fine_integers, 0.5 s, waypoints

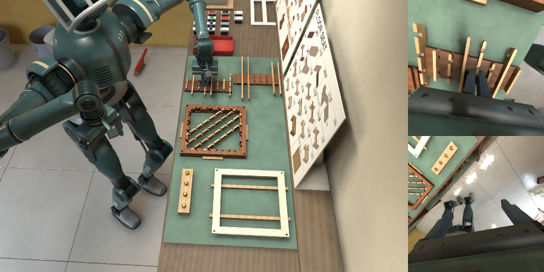R 360 -298 1188, 0 0 -100, 0 -100 0, 110. L 293 334 887, -1 1 -100, -87 -50 0, 6. Base. Camera 972 -673 2057, -35 51 -79, 84 55 -2
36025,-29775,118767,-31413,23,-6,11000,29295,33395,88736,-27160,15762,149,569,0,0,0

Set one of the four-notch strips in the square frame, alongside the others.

36026,-29775,118767,-31413,32,-2,11000,29459,33038,90903,-27024,15997,160,7,-10,-31,3
